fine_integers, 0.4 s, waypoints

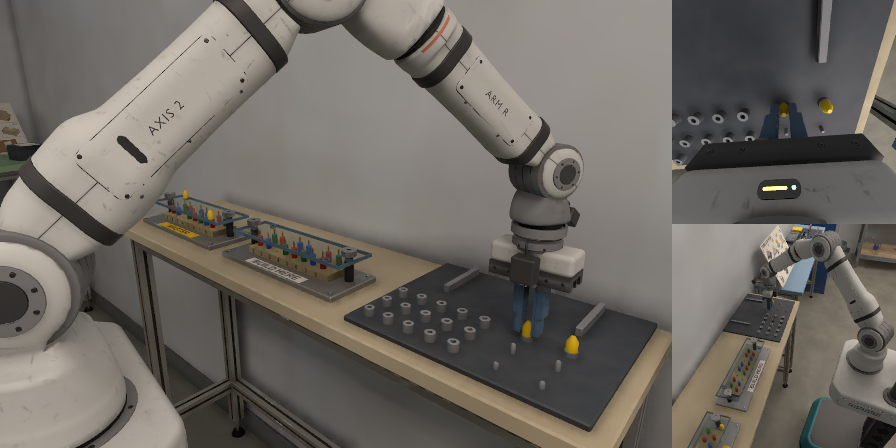R 629 -198 34, 0 -1 -100, 15 -99 1, 14. Base. Camera 48 -515 373, 58 76 -29, 80 -61 -1
62850,-19816,3412,31221,2384,-23,1360,0,0,0

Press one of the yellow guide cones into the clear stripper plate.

62660,-18415,9412,31308,2246,48,0,-17,0,0
